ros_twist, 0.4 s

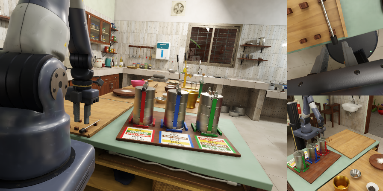R 335 11 71, 1 1 -100, -23 -97 -1, 31. Base. Camera -252 -233 316, 98 3 -22, 5 -99 9

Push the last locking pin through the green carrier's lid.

twist: {linear: {x: -0.001, y: 0.001, z: -0.049}, angular: {x: 0.00, y: 0.00, z: 0.01}}
gripper: {position: 0.031}
cmd_vel: {linear: {x: 0.000, y: 0.000}, angular: {z: 0.000}}
